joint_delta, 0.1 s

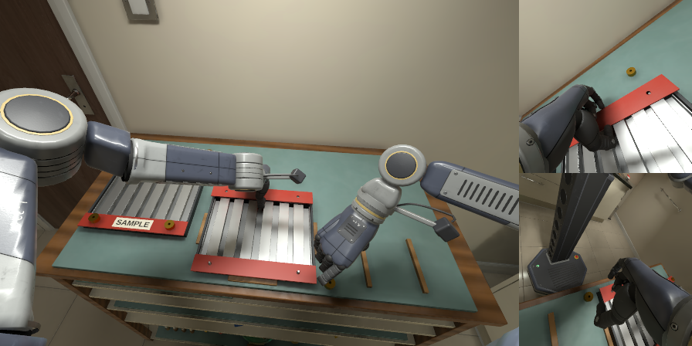R joints 65 86 -98 110 120 -79 -84, 310 -179 960, 0 0 -100, -56 83 0, 33, tips 15 13 109, 15 80 110, 6 43 74, -10 40 66, -22 39 59. L joints 3 97 -122 79 62 -46 89, 554 -54 903, -2 -7 -100, -99 16 1, 22, tips 16 -21 107, 17 -71 108, 6 -45 62, -10 -43 56, -22 -42 51. Torso joints 594. Base. Camera 114 -8 1456, 69 -5 -72, -8 -100 0

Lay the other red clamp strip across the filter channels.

R499500500500500500500501t500499500i499500501m500500500r500500500l500500500 L500497499498497501501485t500493498i501508497m500500500r500500500l500500500 B500500500
